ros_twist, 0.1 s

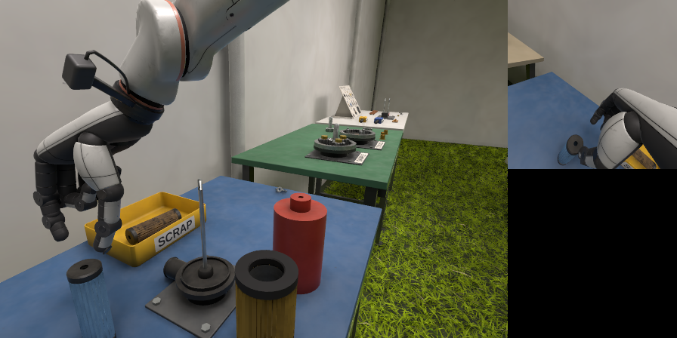R 761 117 175, -1 17 -99, 99 11 1, 35, tips 21 27 176, 22 106 178, 9 62 105, -14 58 93, -30 56 85. Camera 393 319 383, 41 -86 -31, -90 -43 0

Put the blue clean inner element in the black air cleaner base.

twist: {linear: {x: -0.048, y: 0.072, z: -0.004}, angular: {x: 0.11, y: 0.03, z: 0.08}}
gripper: {position: 0.035}
thumb: {thumb_x: 0.000, thumb_y: 0.000, thumb_z: 0.000}
index: {index_x: 0.000, index_y: 0.000, index_z: 0.000}
middle: {middle_x: 0.000, middle_y: 0.000, middle_z: 0.000}
ring: {ring_x: 0.000, ring_y: 0.000, ring_z: 0.000}
little: {little_x: 0.000, little_y: 0.000, little_z: 0.000}
